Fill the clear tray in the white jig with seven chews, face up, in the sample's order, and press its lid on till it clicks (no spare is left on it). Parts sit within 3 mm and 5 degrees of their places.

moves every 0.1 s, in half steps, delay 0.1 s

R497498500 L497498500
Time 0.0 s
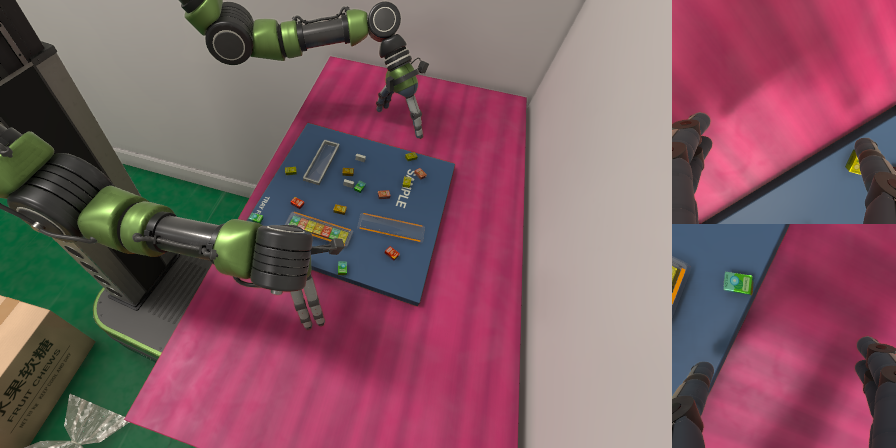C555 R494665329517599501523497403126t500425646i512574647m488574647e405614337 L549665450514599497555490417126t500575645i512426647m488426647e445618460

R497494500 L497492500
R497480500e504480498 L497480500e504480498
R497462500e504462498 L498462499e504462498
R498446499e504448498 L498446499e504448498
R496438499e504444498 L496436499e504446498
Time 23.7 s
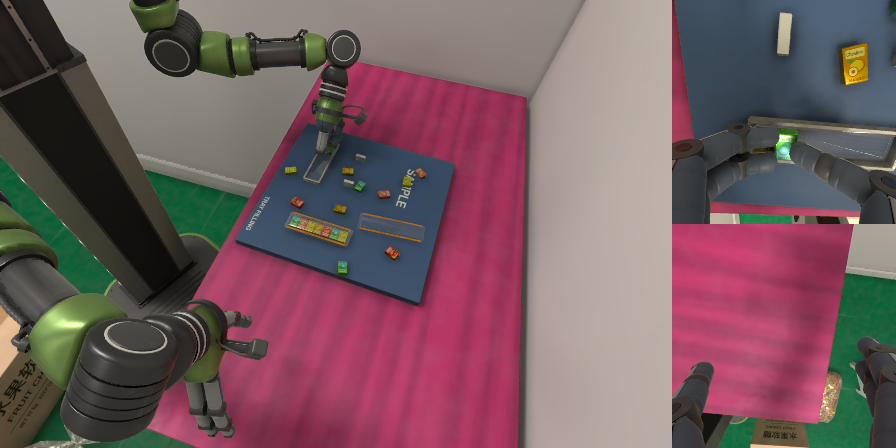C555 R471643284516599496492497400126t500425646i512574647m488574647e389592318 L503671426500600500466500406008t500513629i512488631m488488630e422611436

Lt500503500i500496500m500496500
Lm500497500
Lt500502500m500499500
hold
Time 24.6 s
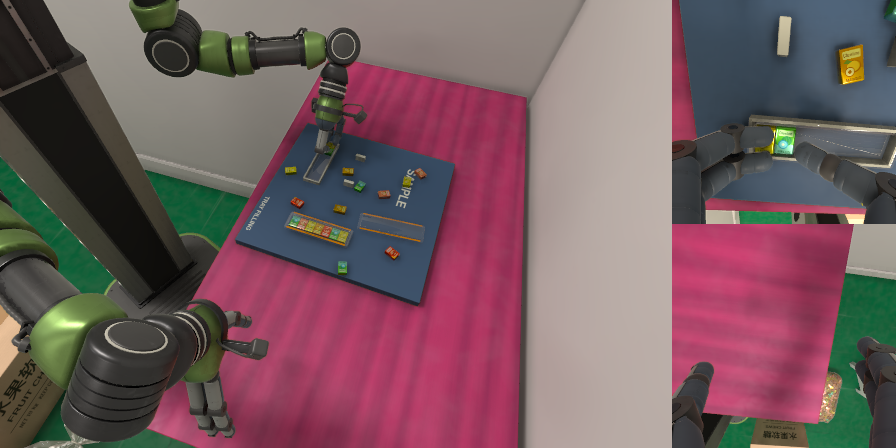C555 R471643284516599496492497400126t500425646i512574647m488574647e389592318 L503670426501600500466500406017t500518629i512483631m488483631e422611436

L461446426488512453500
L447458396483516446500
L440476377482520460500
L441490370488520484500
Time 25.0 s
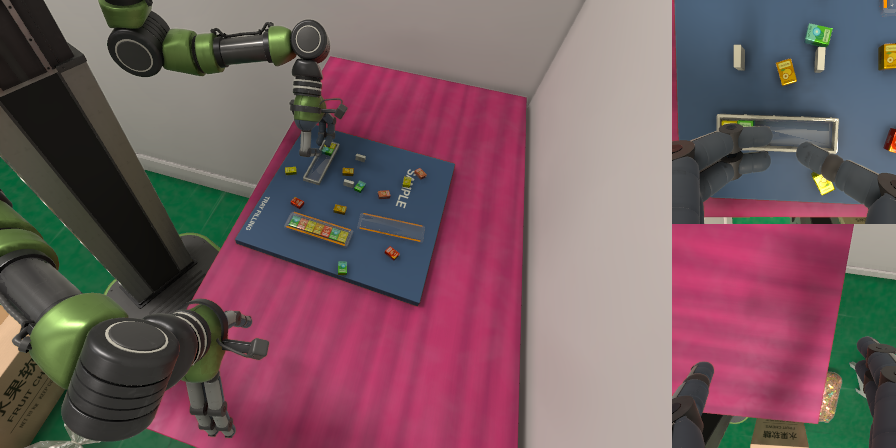C555 R471643284516599496492497400126t500425646i512574647m488574647e389592318 L497662412527596493460504408019t500519629i512482631m488482631e405611435

L448508370500520516500
L454522376513518540500
L469532402521514550500
L480536432524510545500
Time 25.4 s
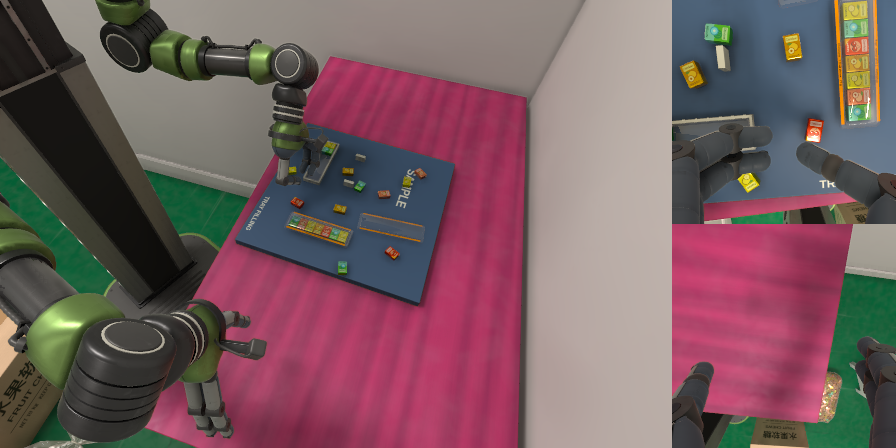C555 R470643284516599496492497400126t500425646i512574647m488574647e389592318 L488663390517598491450501414019t500519629i512482631m488482631e403611438

L488526465516506530500
hold
hold
L496498502
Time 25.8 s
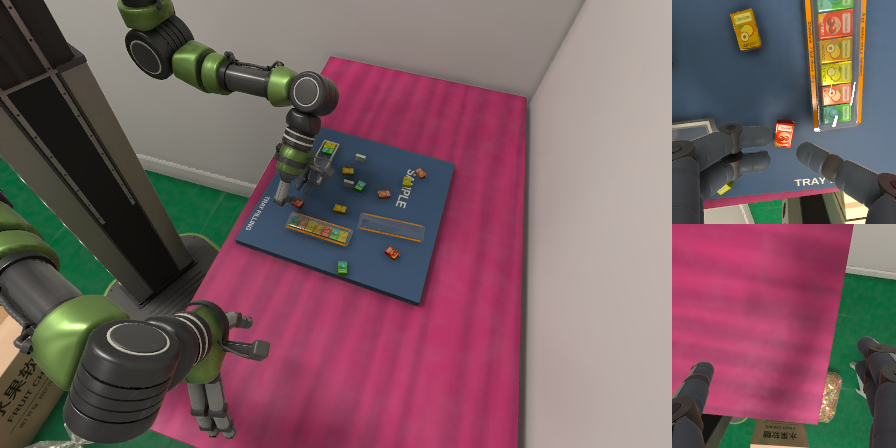C555 R471643284516599496492497400126t500425646i512574647m488574647e389592318 L486667384500600500447500415019t500519629i512482631m488482631e416611434

hold
hold
hold
L500500500
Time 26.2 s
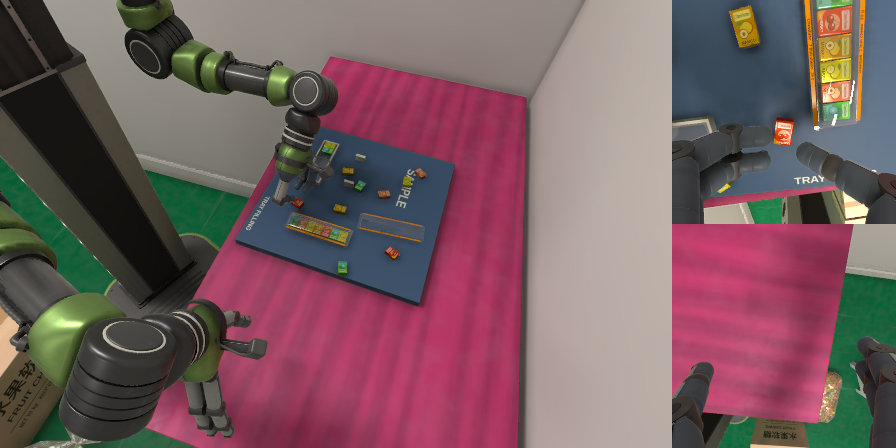C555 R470643284516599496492497400126t500425646i512574647m488574647e389592318 L486667384500600500447500415019t500519629i512482631m488482631e416611434

hold
hold
L499514502
L500526503500502500500
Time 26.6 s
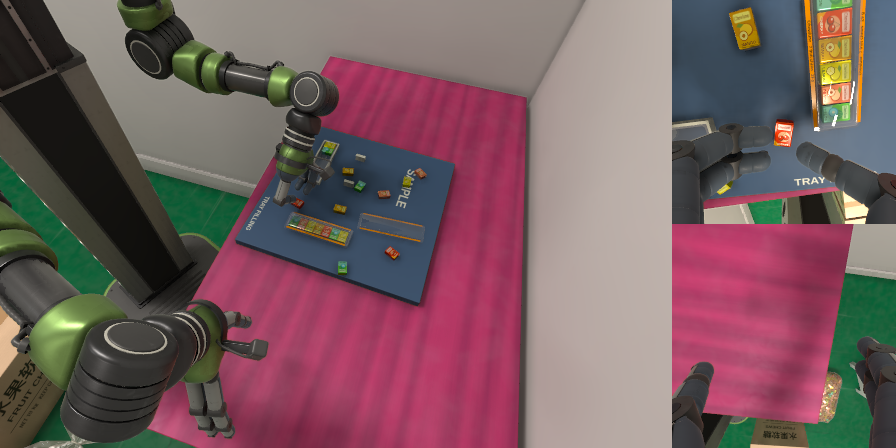C555 R471643284516599496492497400126t500425646i512574647m488574647e389592318 L486668384500600500447500415019t500519629i512482631m488482631e416611434

L500532503
L500528503
L500518500
hold
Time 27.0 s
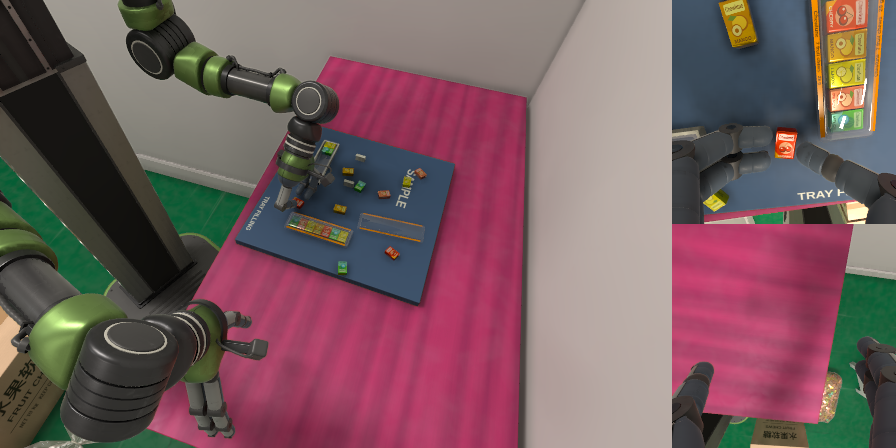C555 R471643284516599496492497400126t500425646i512574647m488574647e389592318 L486673384500600500446500416019t500519629i512482631m488482631e417611434

L497502500
hold
Lt500495500i500505500m500505500
hold
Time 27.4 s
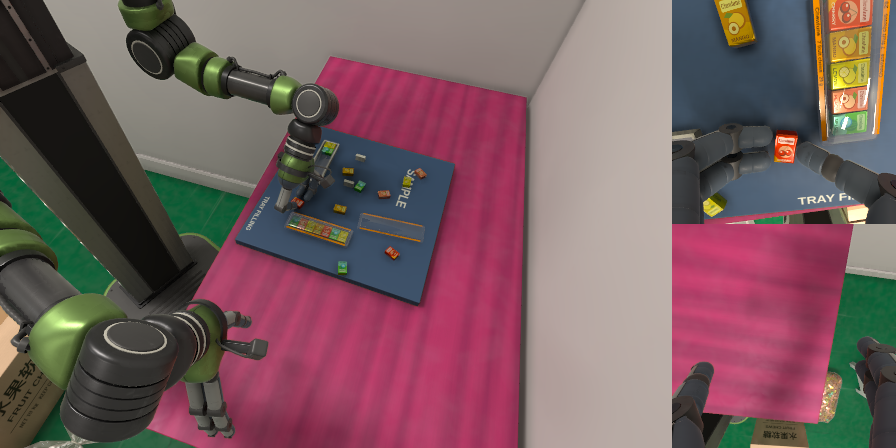C555 R471643284516599496492497400126t500425646i512574647m488574647e389592318 L486674384500600500446500416019t500519629i512482631m488482631e417611434

Lt500495500i500505500m500505500
Lt500500501i500506500m500502500
Lt500499499i500501499m500501499
Lt500498498i500502498m500502499
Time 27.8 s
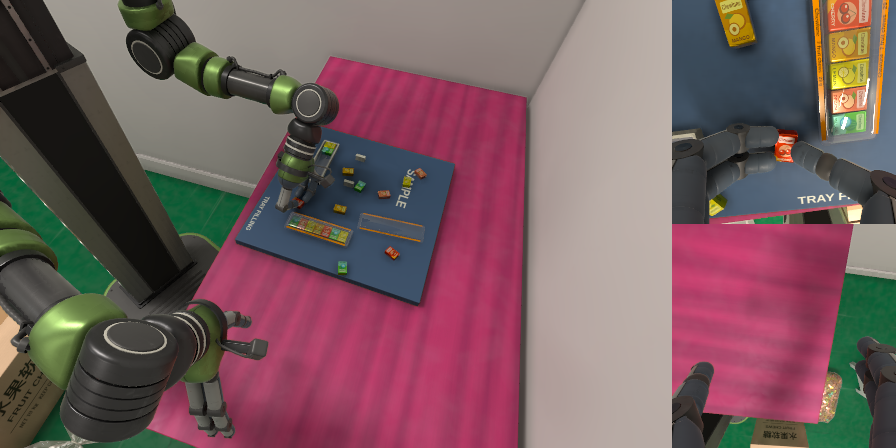C555 R471643284516599496492497400126t500425646i512574647m488574647e389592318 L486673384500600500446500416010t500514630i512487631m488487631e417611434

Lt500497498
Lt500497499i500502499m500502499
Lt500497499i500503499m500503499
Lt500496499
Lt500496498i500504498m500504498
hold
L499496502
L499488502
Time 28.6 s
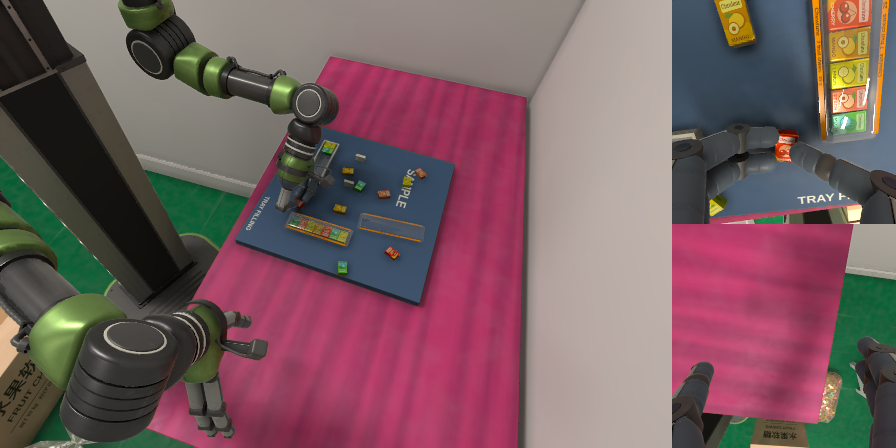C555 R471643284516599496492497400126t500425646i512574647m488574647e389592318 L486673384500600500446500416008t500513628i512487630m488487630e417611434

L501470511497498492500
L506444527487496481500
L514434554479492466500
L524440585475486452500
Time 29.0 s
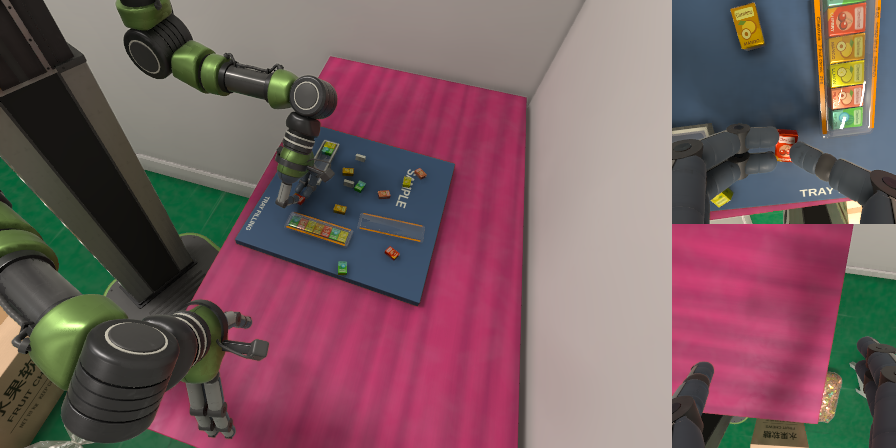C555 R471643284516599496492497400126t500425646i512574647m488574647e389592318 L487669385504600497447500415008t500513628i512487630m488487630e414611435

L532460607480482453500
L538480618491478468500
L547500617504478495500
L551516613516478527500
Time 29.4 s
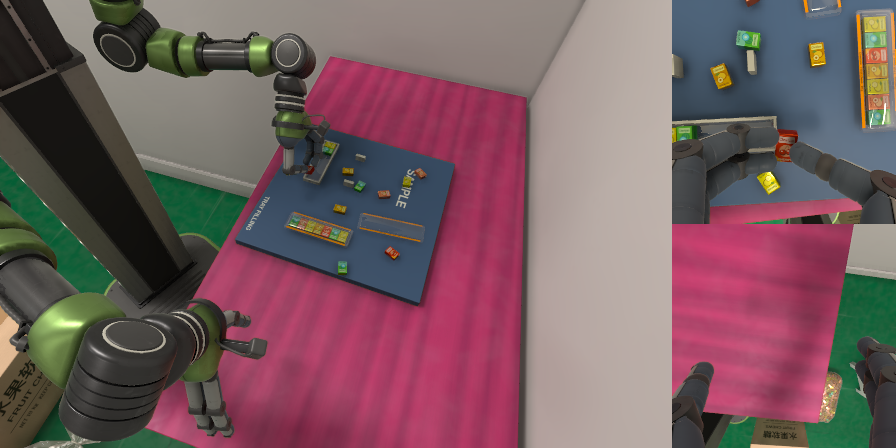C555 R470642284517599496492497400126t500425646i512574647m488574647e389592318 L492661402529595487455501411008t500513628i512487630m488487630e399610437

L547528596519482545500
L536536571516488551500
L520532544511492542500
L507518522
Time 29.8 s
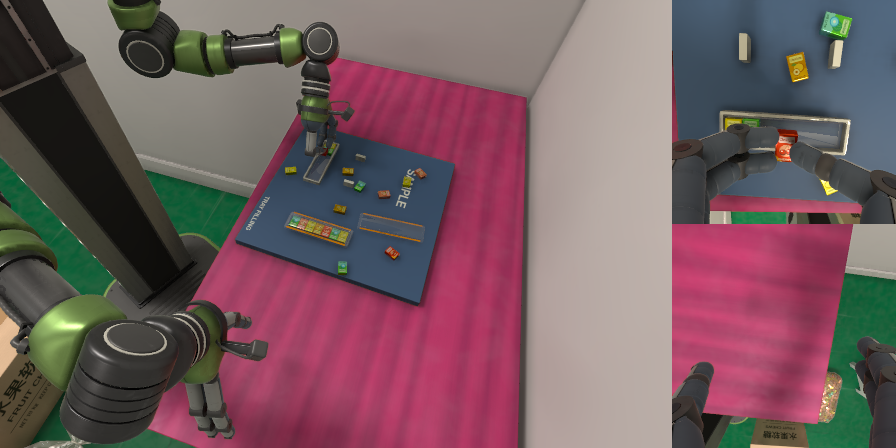C555 R471643283516599496492497400126t500425646i512574647m488574647e389592318 L500665419511599497465501406008t500513628i512487630m488487630e413611435

hold
L496498502502500501500
hold
hold
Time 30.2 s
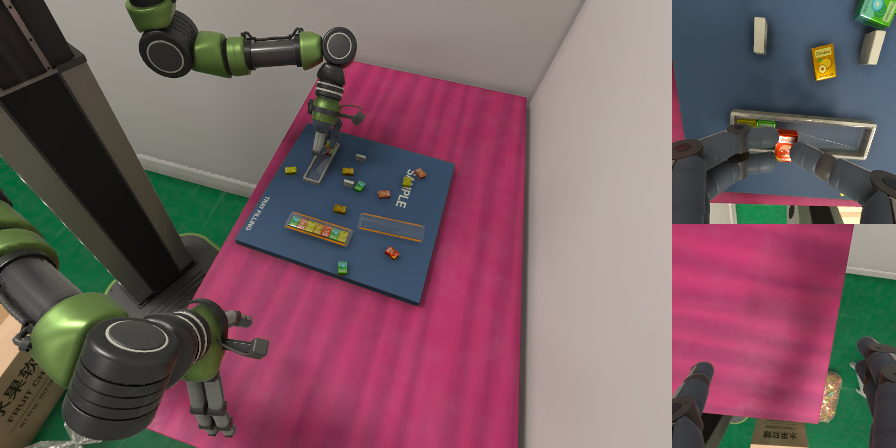C555 R471643284516599496492497400126t500425646i512574647m488574647e389592318 L501668422500600500466500406008t500513628i512487630m488487630e420611435

hold
L500508500
L499516502500502500500
L499520502
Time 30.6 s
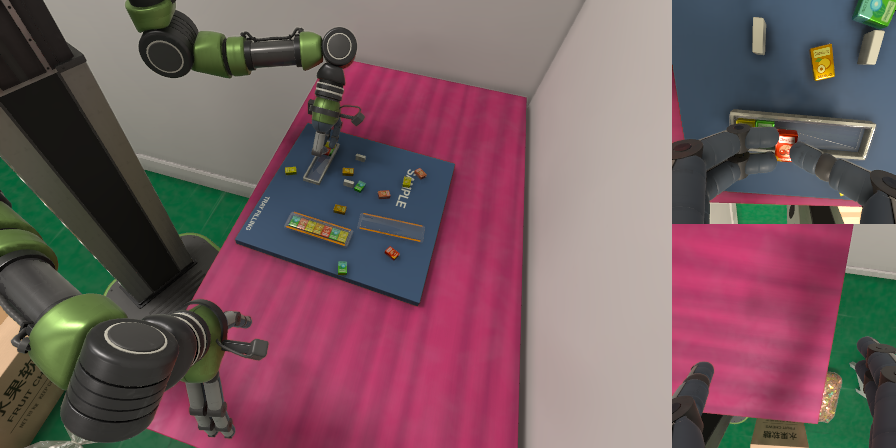C555 R471643284516599496492497400126t500425646i512574647m488574647e389592318 L501668421500600500466500406008t500513628i512487630m488487630e420611435

L499516502
L499510502
L499506504
hold
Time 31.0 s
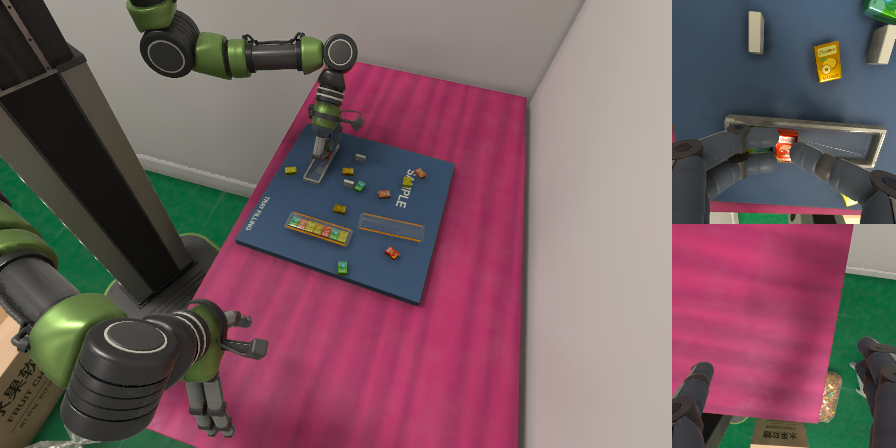C555 R471643284516599496492497400126t500425646i512574647m488574647e389592318 L501671422500600500465500406008t500513628i512487630m488487630e421611435

Li500503499m500503499
Lt500499500i500501500m500501500
Lt500501500i500499500m500499500
Lt500503500i500498500m500498500
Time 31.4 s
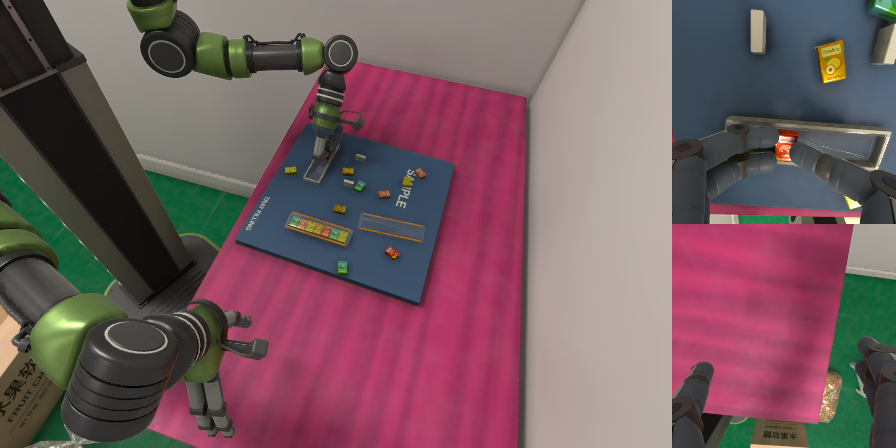C555 R471643284516599496492497400126t500425646i512574647m488574647e389592318 L501672422500600500465500406008t500513628i512487631m488487630e421611435

hold
Li500498500m500498500
Lt500501501
Li500499500m500499500
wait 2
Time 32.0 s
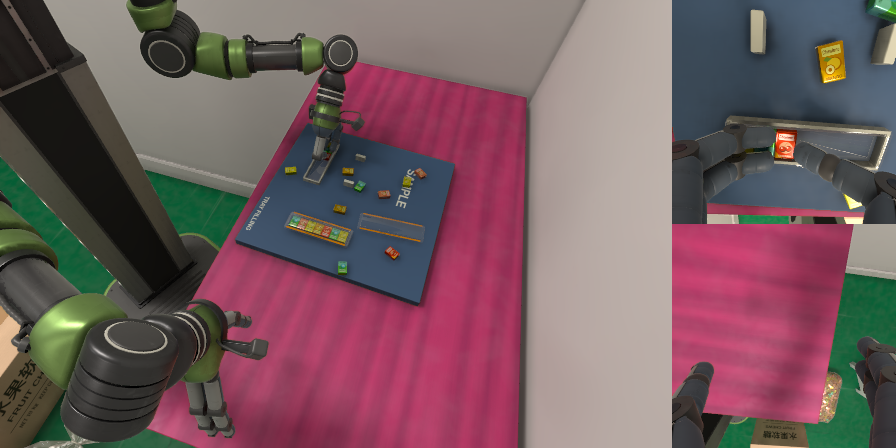C555 R471643284516599496492497400126t500425646i512574647m488574647e389592318 L501672422500600500465500406014t500516629i512485631m488485630e421611435

hold
hold
L494498500
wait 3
L497490500
L501480498500498500500t500502500i500497500m500498500
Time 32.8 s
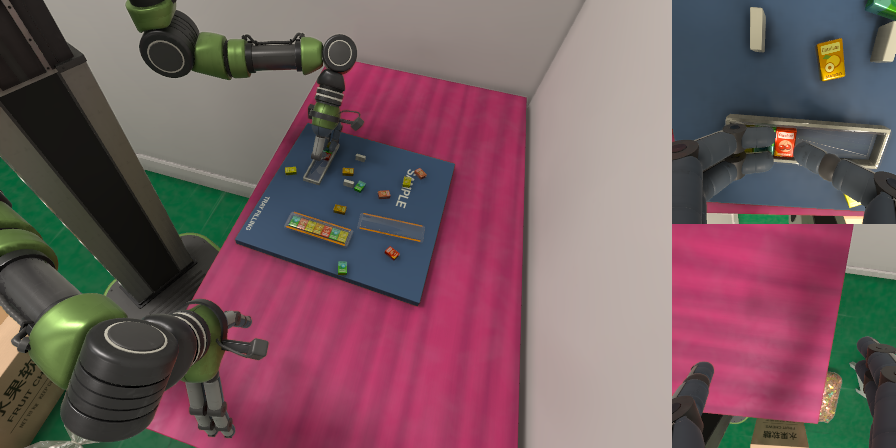C555 R471643284516599496492497400126t500425646i512574647m488574647e389592318 L501672422500600500465500406014t500516629i512485631m488485630e420611435

L512470486500490494500
L528468471498480490500t500502500i500498500m500498500
L552476450496464489500
L566488436497454495500
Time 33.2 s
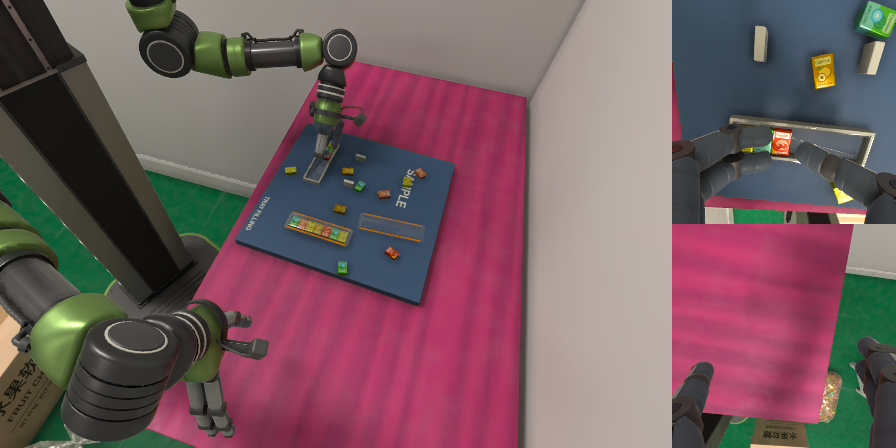C555 R471643284516599496492497400126t500425646i512574647m488574647e389592318 L503668420502600500470500405018t500518629i512482631m488483631e420611435

L562498440497456503500
L546506456501468508500
L525506477501482508500
hold
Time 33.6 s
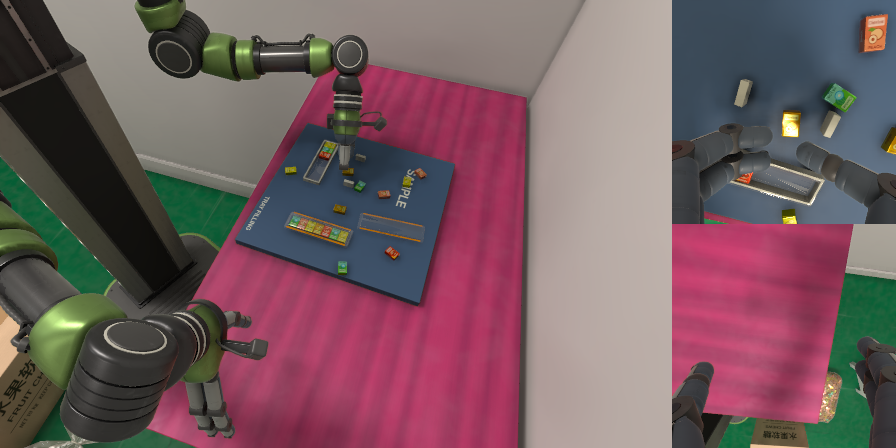C555 R471643284516599496492497400126t500425646i512574647m488574647e389592318 L514667410502600500494500400019t500519630i512482631m488482631e427610434

hold
hold
hold
L497512503
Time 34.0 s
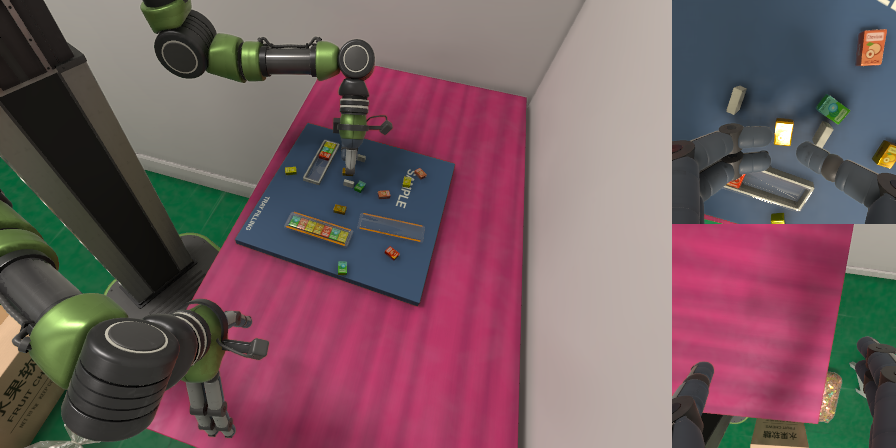C555 R471643284516599496492497400126t500425646i512574647m488574647e389592318 L515667409500600500498500400019t500519630i512482631m488482631e429610434

L496526505500502500500
L496532505
L497526503
L499516502
